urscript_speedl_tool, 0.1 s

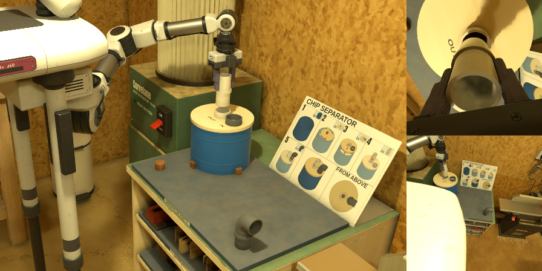R 95 644 1681, 0 100 -1, 84 0 54, 49. Base. Camera 963, 2 45 89, 100 -4 0

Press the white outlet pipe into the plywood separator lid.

speedl(in_tool([0.003, 0.005, 0.009, 0.00, 0.00, 0.00]), a=5)
rq_move(163)
set_base([0.000, 0.000, 0.00])
